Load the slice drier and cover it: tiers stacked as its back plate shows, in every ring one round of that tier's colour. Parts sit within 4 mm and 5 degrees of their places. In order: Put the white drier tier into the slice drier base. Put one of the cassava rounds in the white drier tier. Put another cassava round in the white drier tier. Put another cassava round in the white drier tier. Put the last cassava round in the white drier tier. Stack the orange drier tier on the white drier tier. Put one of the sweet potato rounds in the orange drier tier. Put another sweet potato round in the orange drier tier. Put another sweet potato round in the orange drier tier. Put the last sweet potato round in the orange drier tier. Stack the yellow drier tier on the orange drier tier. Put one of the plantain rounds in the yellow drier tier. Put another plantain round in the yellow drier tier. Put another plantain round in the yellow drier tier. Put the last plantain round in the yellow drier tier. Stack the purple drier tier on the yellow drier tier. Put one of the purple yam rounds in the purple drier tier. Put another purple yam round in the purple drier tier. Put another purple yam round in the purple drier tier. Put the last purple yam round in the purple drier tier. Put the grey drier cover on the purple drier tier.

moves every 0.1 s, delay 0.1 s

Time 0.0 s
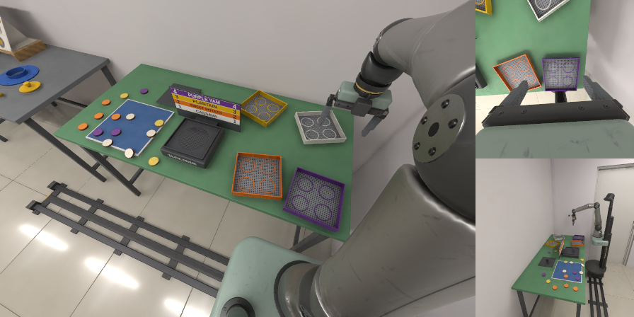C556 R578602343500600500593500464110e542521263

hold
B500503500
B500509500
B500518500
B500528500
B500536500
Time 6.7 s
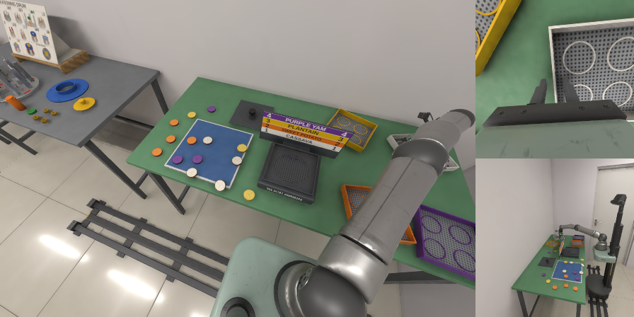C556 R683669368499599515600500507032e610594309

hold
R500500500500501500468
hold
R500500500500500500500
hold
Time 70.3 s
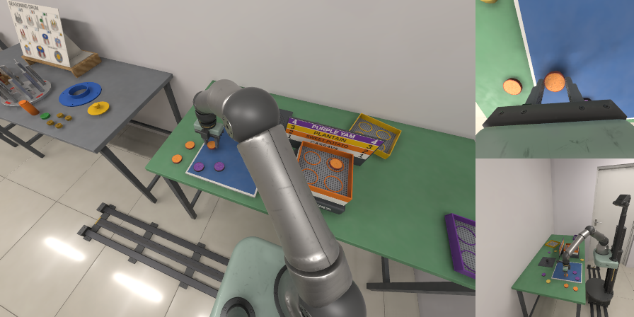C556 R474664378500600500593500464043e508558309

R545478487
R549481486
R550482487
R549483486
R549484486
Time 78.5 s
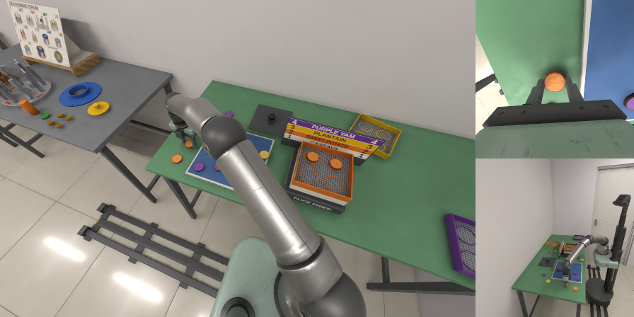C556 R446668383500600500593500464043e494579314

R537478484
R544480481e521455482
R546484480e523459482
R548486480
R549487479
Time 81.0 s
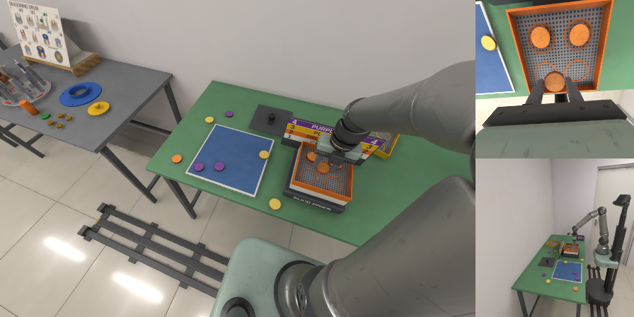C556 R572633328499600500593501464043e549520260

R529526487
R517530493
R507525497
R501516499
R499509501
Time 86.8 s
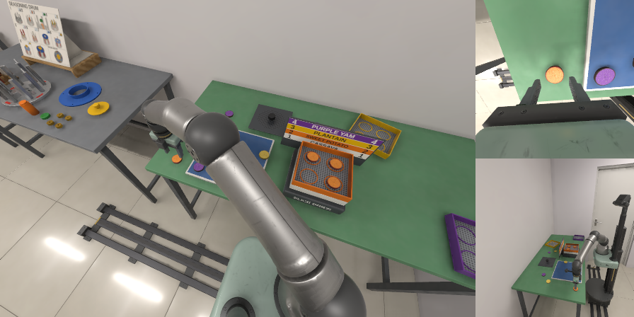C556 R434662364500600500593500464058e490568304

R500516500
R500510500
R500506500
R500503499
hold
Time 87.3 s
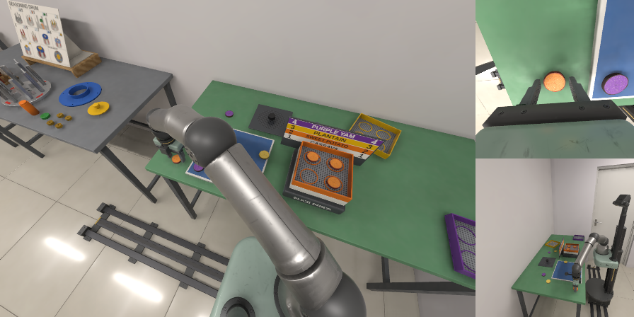C556 R434672364500600500593500464058e488572305

R500500500
hold
hold
R500500500500500500484
hold
hold
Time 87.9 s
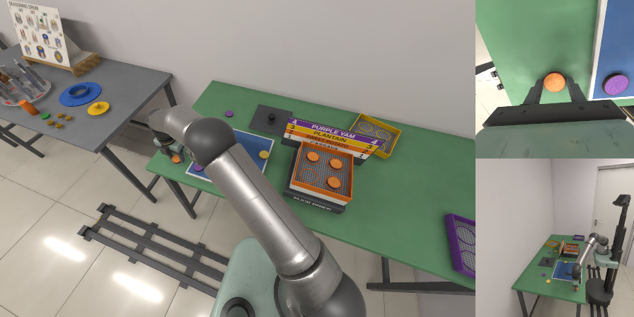C556 R434672364500600500593500464044e488572305

hold
R500495500
R501488500
R510481497
R524477494
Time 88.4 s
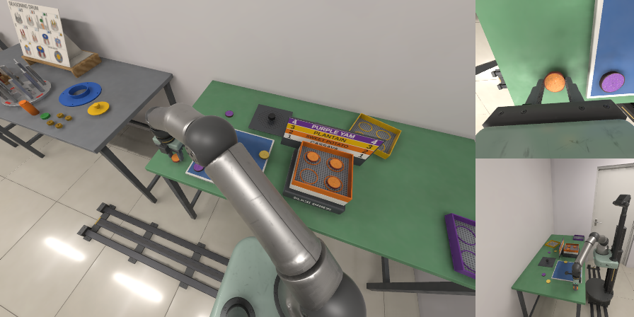C556 R435669364500600500593500464043e489570305

R537477491
R544480489
R548482487
R549484487
R549486487
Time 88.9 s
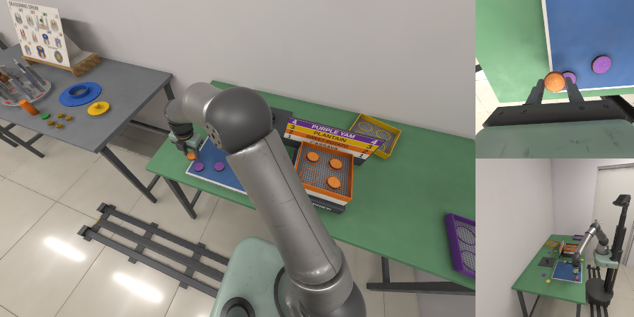C556 R457657358500600500593500464043e502551299

R549487488
R549487488
R549487487
R549487487
R549487487
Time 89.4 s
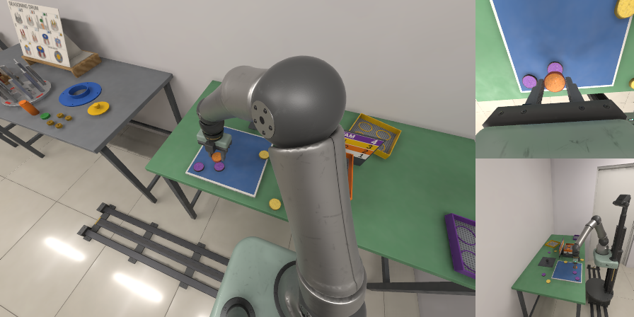C556 R484650351500600500593500464043e518537290

R549487488
R549487488
R549487488
R549487487
R549487487
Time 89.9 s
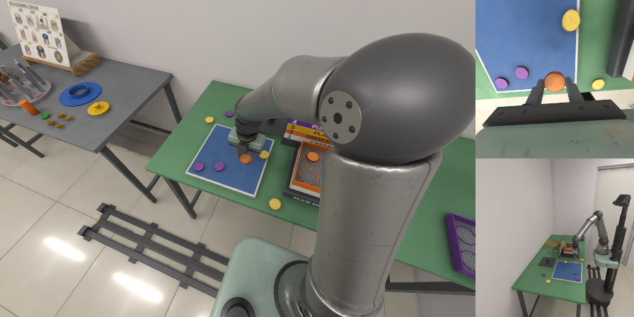C556 R509644345500600500593500464043e532527279

R549487488
R549487488
R549487487
R550489487
R550491488
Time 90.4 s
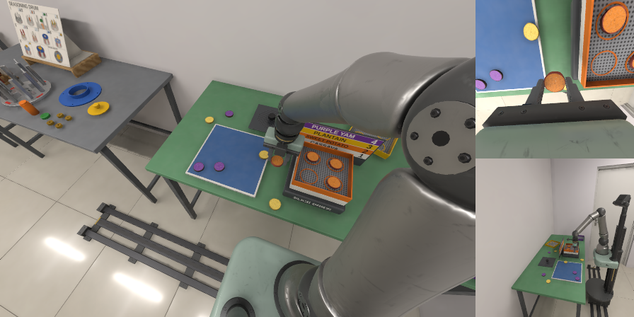C556 R539636337500600500593500464043e542522266

R550496488
R549504487
R541515489
R528526493
R515529497
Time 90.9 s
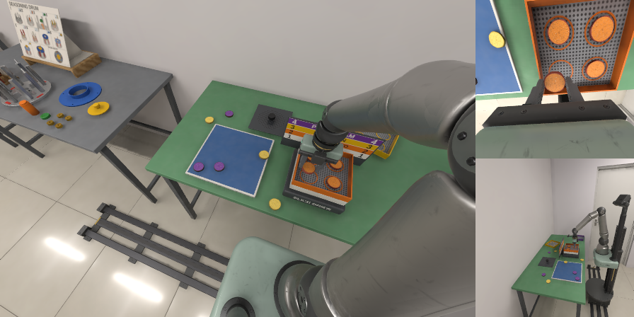C556 R564639330500600500593500464043e548521262

R506523499
R501515499
R499509500
hold
R500501500
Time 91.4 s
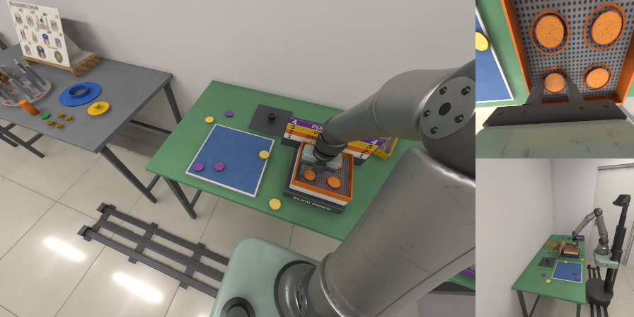C556 R566648329500600500593500464043e549523271

hold
hold
hold
R500500500500500500515
hold
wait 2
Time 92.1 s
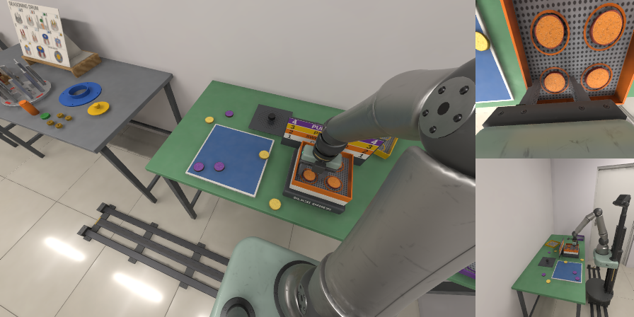C556 R566648329500600500593500464058e549523271

R500495500
R500485500
R504473503
R511463507
R521461513
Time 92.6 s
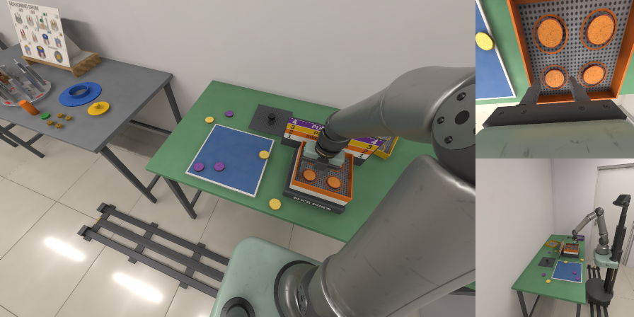C556 R567642330500600500593500464058e549522266

R532466519
R540475525
R544483527
R545490528e509510531
R546494529
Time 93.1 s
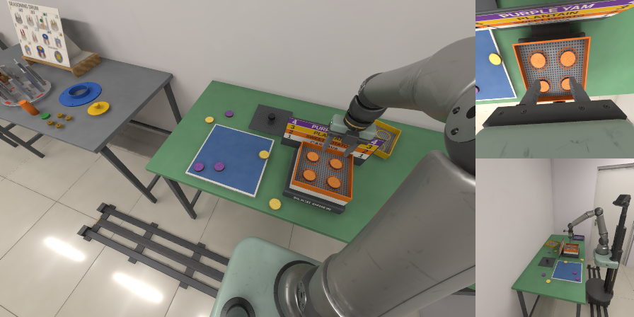C556 R582626339500600500593500464058e552523269

R544496528501494499500
R541498524501485500500
R535498521500477500500
R531498520500473500500
R529498518501471499500
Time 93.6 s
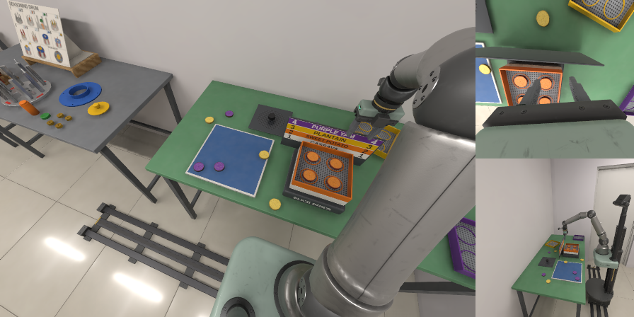C556 R608623355500600499599500484058e561531285

R529498518501470499500
R529499518500470500500
R530501518500470500500
R530502518501470500500
R529504518501471500500
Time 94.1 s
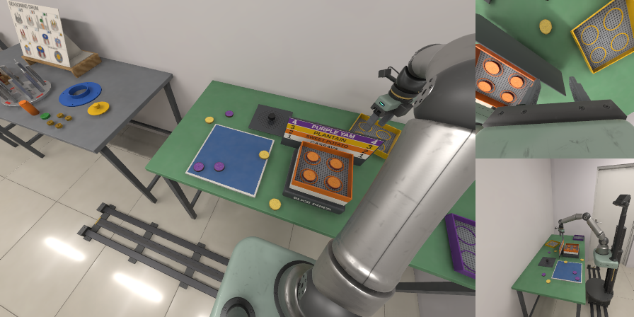C556 R624622365500600500592500540058e574539294

R530511518500474500500
R532519520500479500500
R531529520501486500500
R527539516
R519545512500499499500
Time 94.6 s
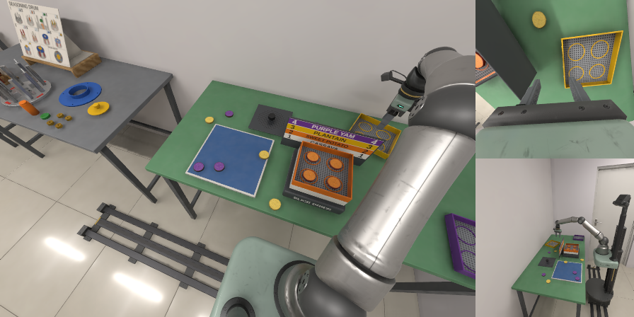C556 R641630375499600500566500575058e588556304

R511547507
R505540503
R502528501
R500517500
R499510500
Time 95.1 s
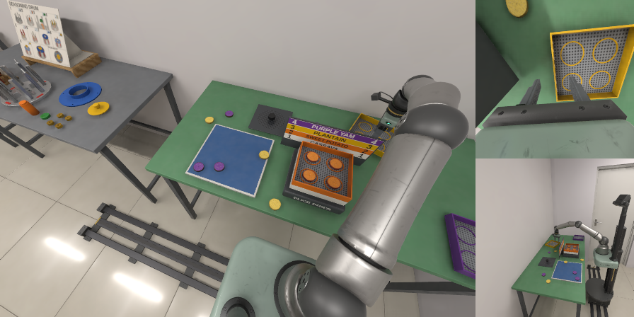C556 R647652379500600500565500576058e594569310

R500505500
hold
hold
hold
R501507499500500500474
R502515498
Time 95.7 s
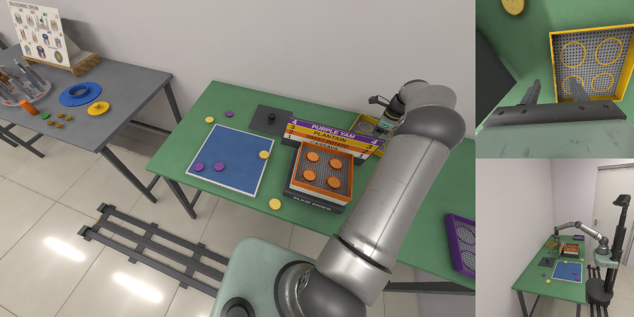C556 R647655379500600500565500576058e595570310

R501523498
R500526500
R500522500
R500515500
R500508500
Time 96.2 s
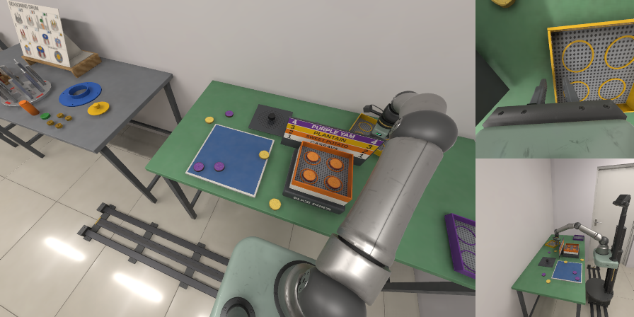C556 R648666378500600500565500576032e596574312

R500505500
hold
hold
hold
R500500500500500500468
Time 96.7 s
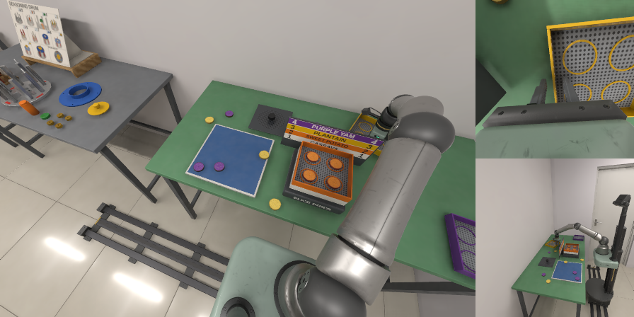C556 R648669378500600500565500576032e597575312

hold
hold
hold
R500495500
R500486500
R499472500
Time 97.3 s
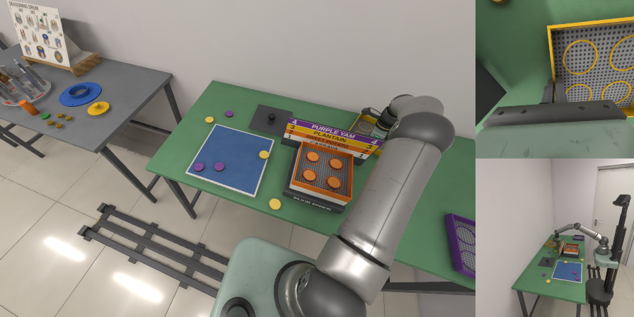C556 R648668378500600500565500576003e597575312

R498458500501500500500e491480494
R496450499
R492447497
R488448494
R482449493
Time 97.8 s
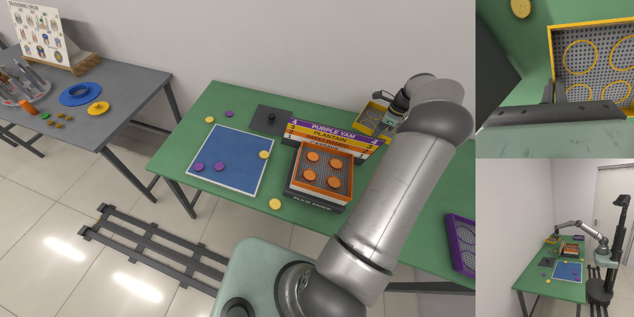C556 R646646377500600500565500576003e592564308

R475453491
R468459488
R462467485500501500500
R457475484500503500500
R455483483500510500500
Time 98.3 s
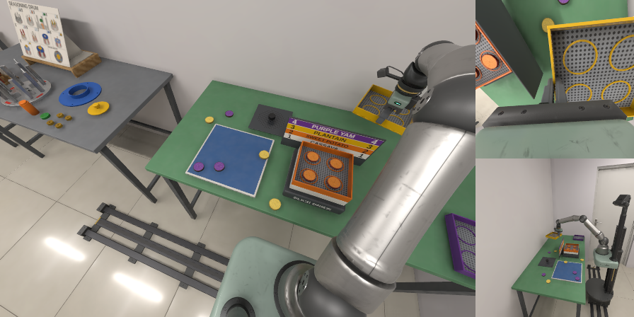C556 R630622372500600500566500575003e580545298

R454490482500520500500
R455495483500527500500
R456496483500529500500
R457496483500529500500
R456496483500529500500
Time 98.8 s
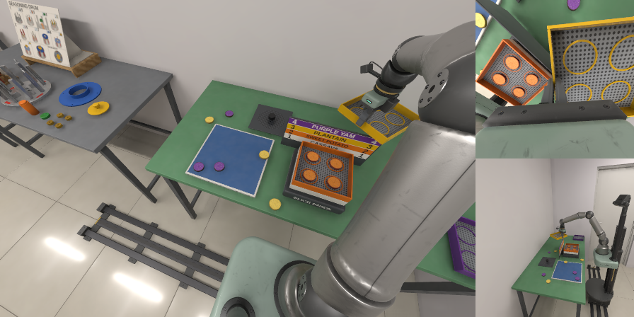C556 R605617362500600500590500544003e564531286

R456496484500529500500
R457497484500529500500
R457498483500528500500
R456501483499528500500
R455507483499524500500
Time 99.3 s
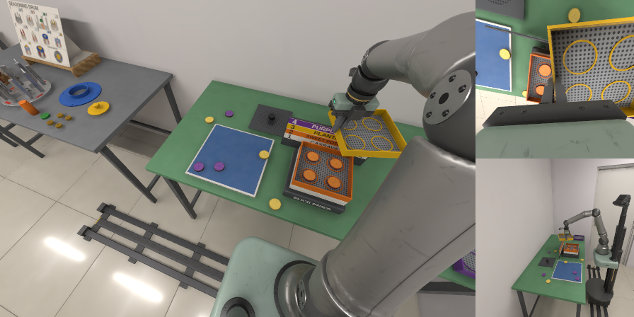C556 R581615353500600501599500490003e552524273

R455514483500515500500
R461523485500507500500
R473532489
R485533495
R495526498
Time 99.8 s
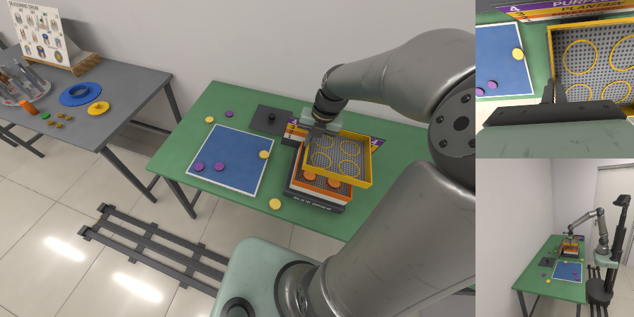C556 R560626345500600500594501465003e547522267

R499516499
R501509500
R501504500
hold
R500499500500501499500
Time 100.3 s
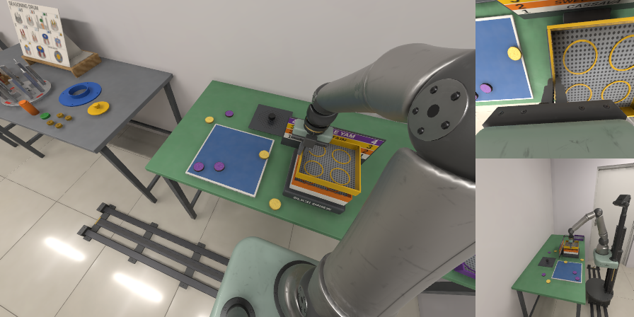C556 R558635344499600500594501465003e547523271

R500499500
hold
R500501499499500499500
R500503499
R500504500499500499500
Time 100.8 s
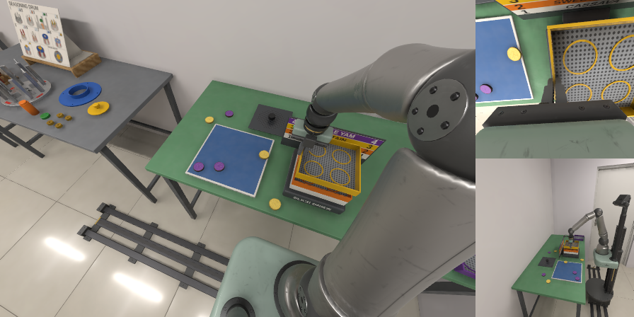C556 R558635344500600500593500464003e547523272

R501505499
R500505500
R500505500
R500504500
R500503500
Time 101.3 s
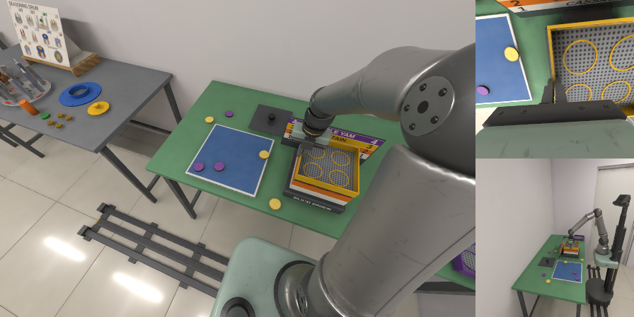C556 R558638344500600499593499464003e547524273

R500503500
R500503500
R501503500
R501502500
R500502500
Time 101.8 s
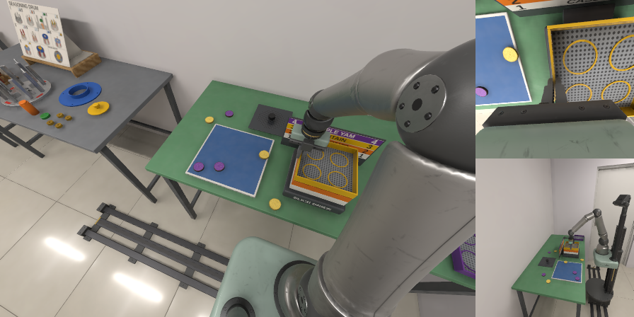C556 R558640344500600499593499464003e547524275

hold
hold
R500500500500500500540
R500500500500500500540
R501500499499500499540
